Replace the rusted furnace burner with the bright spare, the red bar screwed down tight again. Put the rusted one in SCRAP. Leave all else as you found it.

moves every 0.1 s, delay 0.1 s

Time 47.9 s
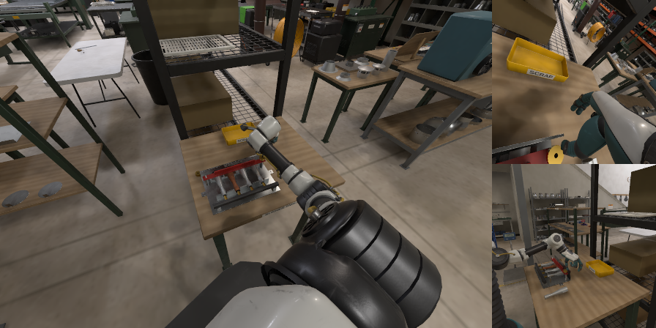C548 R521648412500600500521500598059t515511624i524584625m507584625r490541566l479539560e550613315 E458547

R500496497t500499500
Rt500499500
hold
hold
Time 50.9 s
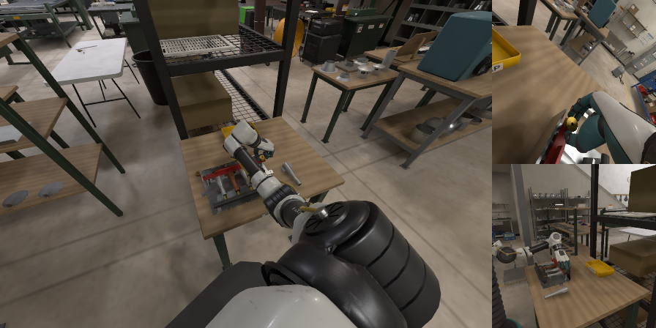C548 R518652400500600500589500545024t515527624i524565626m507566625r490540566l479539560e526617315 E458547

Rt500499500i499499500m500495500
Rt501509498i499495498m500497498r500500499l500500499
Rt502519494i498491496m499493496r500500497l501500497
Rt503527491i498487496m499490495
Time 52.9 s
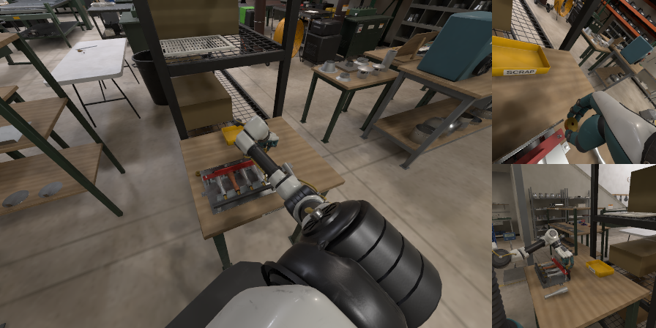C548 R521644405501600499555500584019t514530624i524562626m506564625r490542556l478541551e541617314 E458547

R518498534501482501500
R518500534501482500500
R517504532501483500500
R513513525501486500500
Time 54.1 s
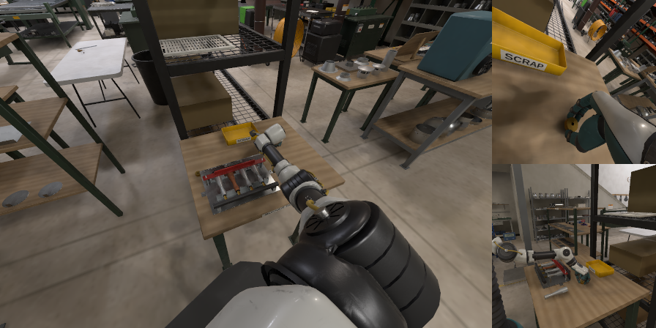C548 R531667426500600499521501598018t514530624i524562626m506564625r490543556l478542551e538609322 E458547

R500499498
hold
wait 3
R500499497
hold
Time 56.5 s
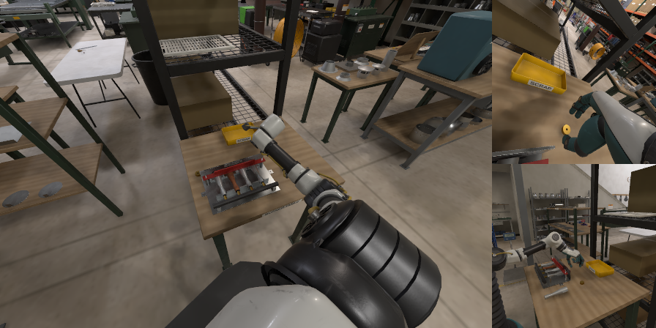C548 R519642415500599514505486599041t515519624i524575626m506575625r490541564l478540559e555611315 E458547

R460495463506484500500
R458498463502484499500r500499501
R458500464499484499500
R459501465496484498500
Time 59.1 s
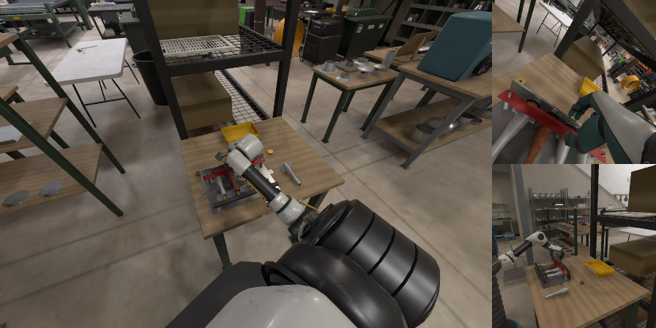C548 R486645386496599509462490592030t515524624i524569626m506570625r490540566l478540559e544626299 E458547

R499511499t500504500m500495500
R500511499t500506499i500496499m500497499
R500509499t501515496i499493497m500493497r500501498l501500498
R499505499t500503499i500498499m500498499r500501500l501500500
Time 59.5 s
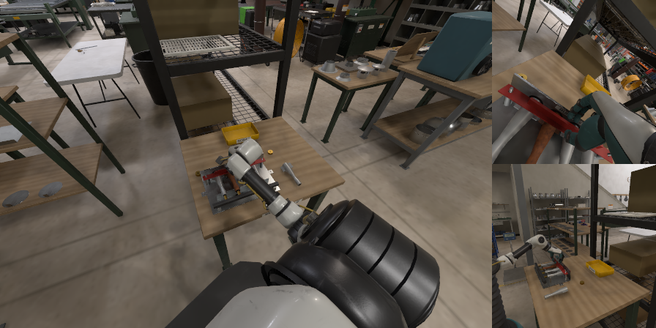C548 R486650386496599509462490592018t515530624i524562625m506564625r490540566l478540559e543627297 E458547

R499503499t499497501i500503501m500501501r500500501
Rt499493502
hold
Rm500503501
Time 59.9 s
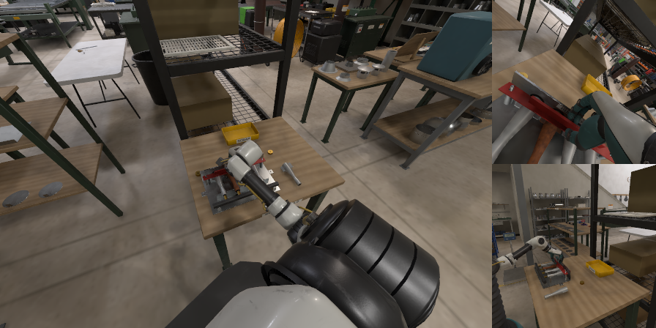C548 R486652386496599510462490592017t515531624i524563626m506562624r490540566l479539559e543627297 E458547

Rm500503501
hold
Rt500505500i500494500m500497501
Rt500504500
Rt500504500i500493499m500496500
Rt500504500i500493499m500495500
Rt500504500i500494500m500495500
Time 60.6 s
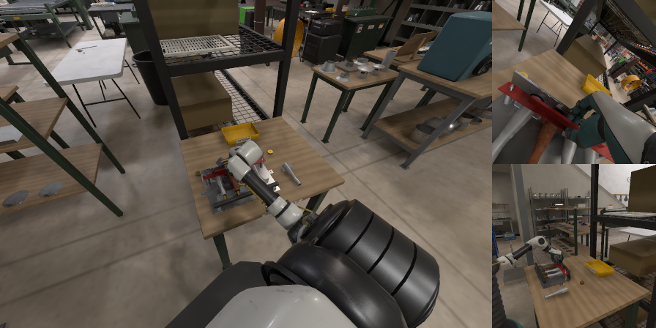C548 R486652386496599510462490592009t515534624i524558626m506559625r490540566l479539559e543627297 E458547

Rt500504500i499500500m500495500
Rt500504500i500501499m500501499
Rt501509497i498492497m500495497r500500499
Rt504529486i496481493m499485492r500500497l500500498
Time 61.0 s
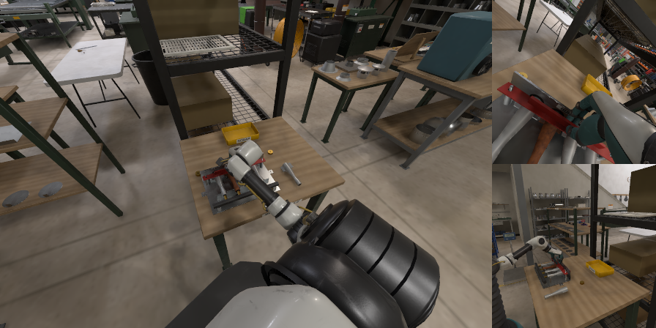C548 R486652386496599510462490592004t515537625i524557626m506556626r490540566l479539559e543627297 E458547

Rt507543472i494473487m498475486
Rt508546466i494471484m497474483r500500497l500500497
Rt508546466i495470483r500500497
R500495499t508546467i493471484m497474483r500500497l501501498
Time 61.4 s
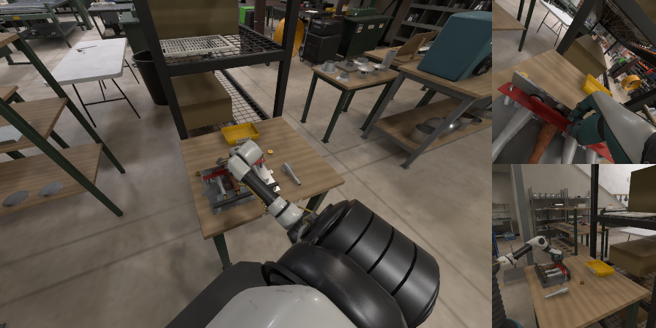C548 R486652386496599509462490592000t515540623i523554626m507555625r490540564l479540557e543627296 E458547

R500489498i493471484r500500497l501501498
R499481498r500500497l500501498
R499476498
R499477502r500501497l500500498
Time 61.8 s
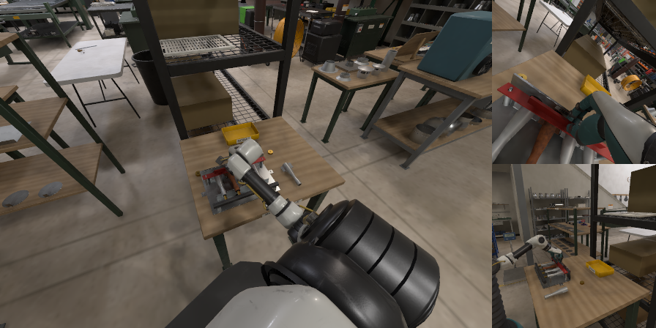C548 R486649386496599510462490592000t516540623i524554626m507554625r490540560l479541554e543626297 E458547

R497482509
R494488520l500501498
R490494532
R487497541r499501499
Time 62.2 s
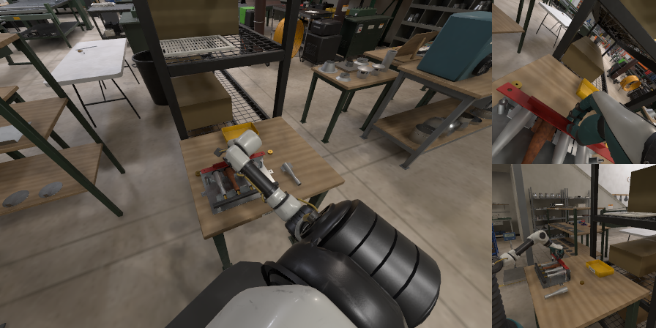C548 R485643390496599509462490592000t516540623i524554626m507554625r491541557l479541552e540624303 E458547

R486498544
R487500542
R489504537r500502499
R492514527
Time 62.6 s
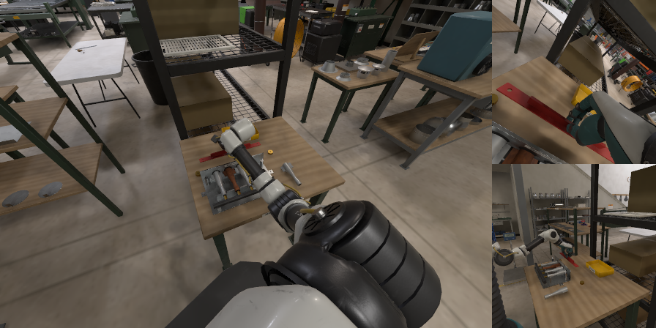C548 R480643407496600509461490592000t516540623i524554626m507554625r490542557l478542551e528619313 E458547

R495525516
R497535507
R499539502
R500534499
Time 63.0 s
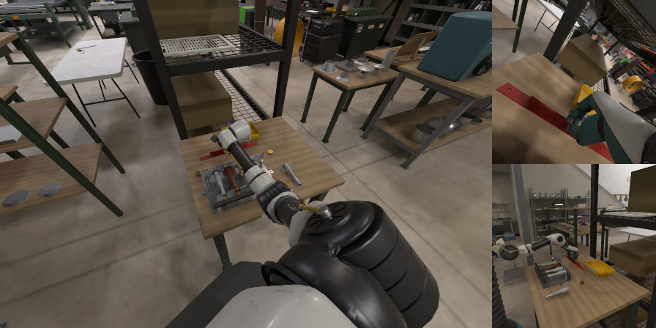C548 R477653416496600509461490592000t516540623i524554626m507554625r490543556l478542551e520615316 E458547

R500523498
R500511498
R500504498
R500501498
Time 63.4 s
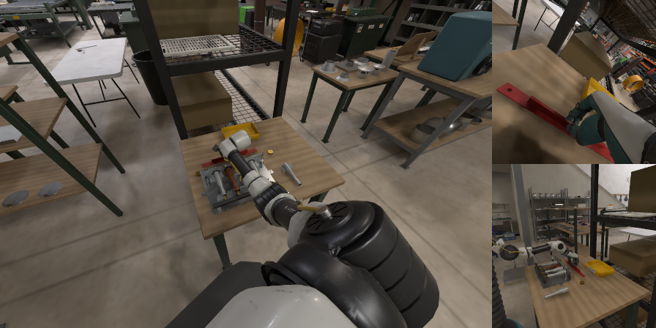C548 R477664416496599509462490592000t516540623i524554626m507554625r490543556l478542551e518616315 E458547

hold
hold
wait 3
R501496498
hold
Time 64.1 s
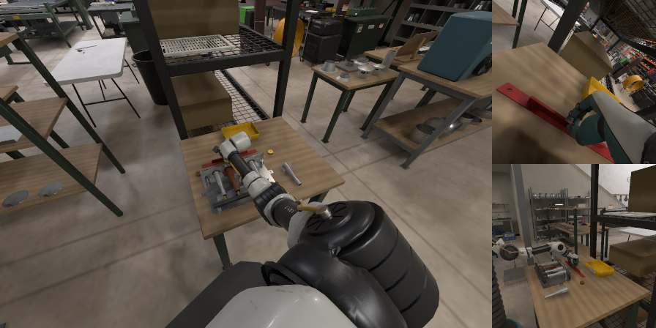C548 R477665416496599509462490592000t516540623i524554626m507554625r490543556l478542551e518616315 E458547

hold
hold
R500498499t504537479i495478489m498480488
Rt501514495i498492497m499493497
Rt500499500i500501500m500501500
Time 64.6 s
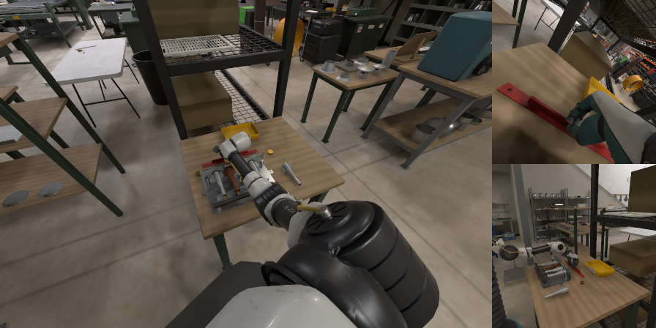C548 R477665416496599509462490592000t515540624i523554626m506554625r490543556l478542551e518616315 E458547

R499495498t500497500i501503500m501503500
R500484498t500496500i500505500m500505500
R500471498t500484500i500518499m500517499r500498504l501498502
R501460497500502501500t500483500r500499503l500499503
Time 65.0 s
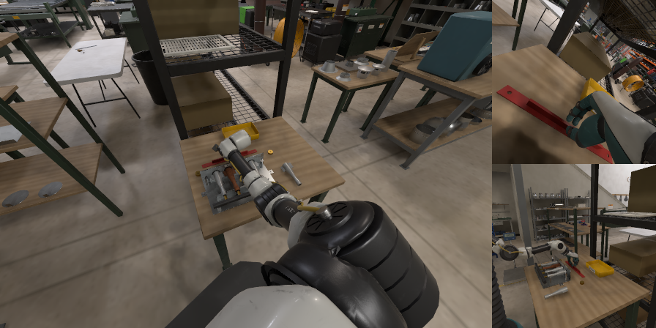C548 R477661416496599510462490592008t515535624i524558626m507559625r490543556l478542551e519616315 E458547

R500456494500505501500t500488500i500512499m500511500r500498507l501498506
R501464488500511503500t500496500i500503500r500500504
R502475484500516504500r500500504l500500503
R502486481500518504500r500500502l500500502
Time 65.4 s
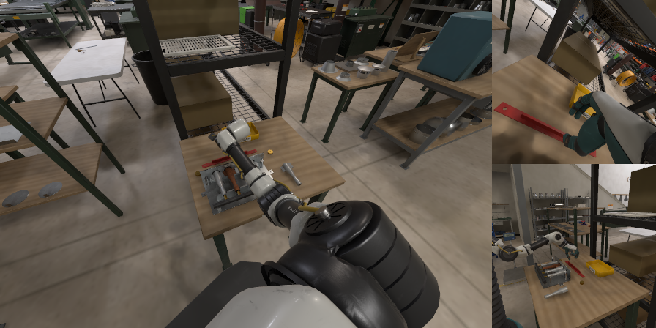C548 R478646413494599510472488595036t515521624i524573625m507572625r490541562l479539557e521617315 E458547

R502490480501519504500r500500502l500500502
R502494480500520505500
R502495480500520505500r500499501
R502496481500520504500r500499501
